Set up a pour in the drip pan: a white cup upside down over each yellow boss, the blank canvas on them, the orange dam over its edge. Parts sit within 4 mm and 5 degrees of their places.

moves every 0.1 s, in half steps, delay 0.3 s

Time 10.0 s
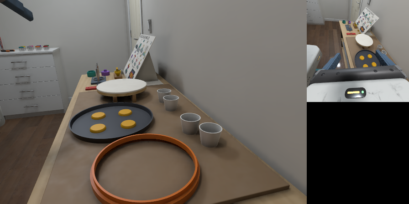C521 R420496369518545588596471496110e343424365

hold
R517502510499502502500
R544508524497504505492
R568518536494508508500
R582530544493510513491
R585540546494512515500
R585550543491512516493
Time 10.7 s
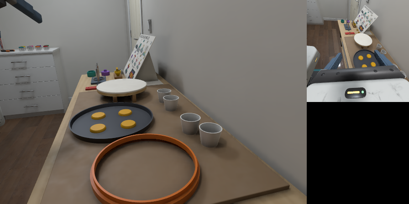C521 R428498374519548586596474493102e347425365

R583554542490514517500
R583554542490516517496
R583554542490518515500
R583554542491520513500
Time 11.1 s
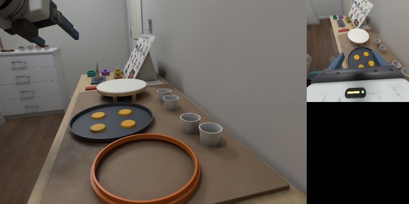C521 R444507383519554582598484488086e356428365

R583554542492520511500
R583554542490520510500
R583554542491522509500
R583554542493524507500
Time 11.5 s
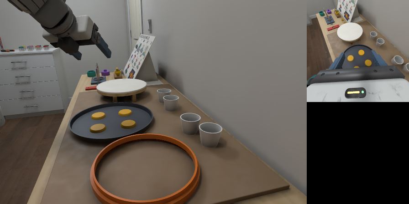C521 R462519392522562575597494476082e370433366

R584554541494524505500
R586554542494526505500
R586552542495526504500
R586552542496526502500
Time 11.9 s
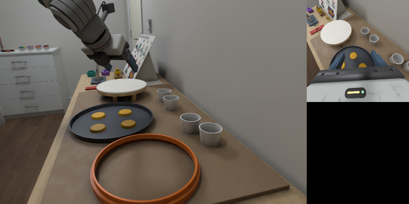C521 R480531402529568567592499461082e382440370

R584552541497528500500
R581552538498528499500
R565550529500526500500
R543548519500522500500
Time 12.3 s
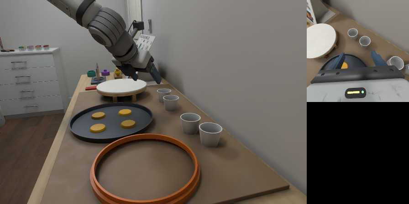C521 R500544413540572557582500442082e398453378

R521532508501514498500
R508512503
hold
hold
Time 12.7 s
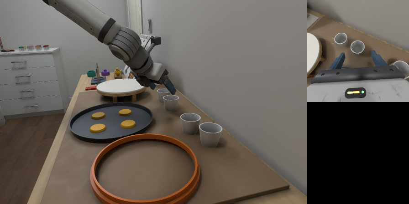C521 R510553417547572550573500431082e404460382

hold
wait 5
R507520507500490500500
R516540519499480502495
R523554524499480502500
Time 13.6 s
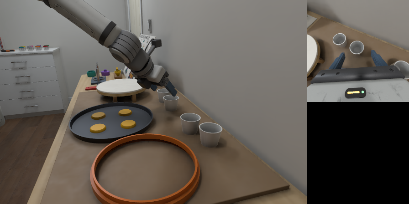C521 R511554418549572550572500430082e404461383

R521550525498486499489
R519544526500492497500
R517540524500496500493
R515534523
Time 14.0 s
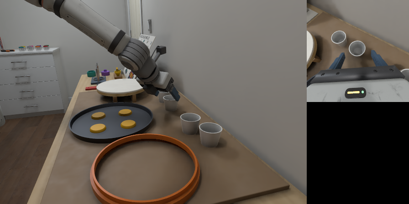C521 R514561421542572555579500438082e410469383

R512524518
R506510509501502498500
R502502501
hold
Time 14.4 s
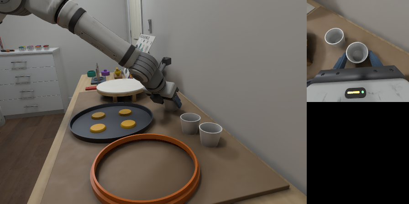C521 R518571427540572556581500442066e416479386

hold
R500500500500500500497
hold
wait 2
R500498500500500500497
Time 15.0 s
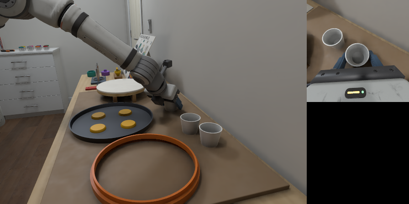C521 R518572427541572556581500441066e416480386

hold
R500500500500500500497
hold
R498500499500500500497
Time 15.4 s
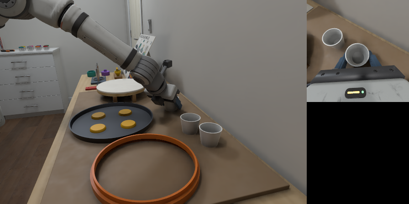C521 R518572427541572556581500441060e416480386

hold
R500498500
hold
hold
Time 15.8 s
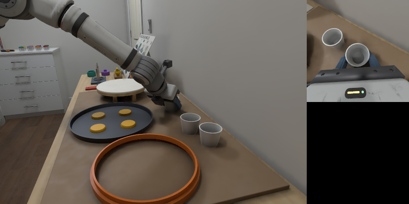C521 R518572427541572556581500441056e416480386

hold
R495470497491498506500
R488442489482494512500
R474434474476492517500
R460450456472492519500
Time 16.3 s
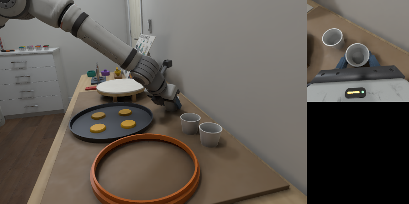C521 R518571427540573556581500441056e416480386

R446468442469494519500
R434486431469494519500
R429498424468492521500
R427504420468492521500
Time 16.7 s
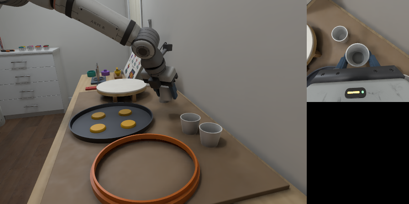C521 R510558419526588540584499446056e410469386

R425506419469492519500
R424506421469492519500
R424506421467492518500
R425504419467492518500
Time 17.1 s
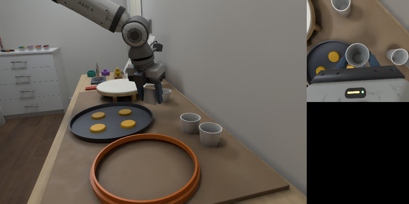C521 R497558404513597522587499451056e406463384

R425502419467492518500
R427504420466492517500
R426506422466492517500
R424504421466492517500
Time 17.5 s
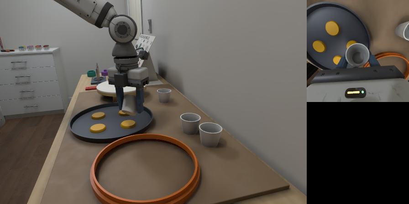C521 R481559386500600499590499456056e400456382

R425504419466492517500
R426504422467492516500
R429510427465492514500
R439516434468492514500
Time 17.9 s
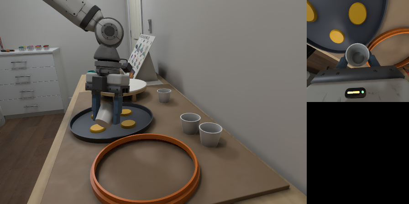C521 R465560369490596473592499462056e396451381

R458534455475492511500
R476548475480494508500
R489546492487498505500
R497534498
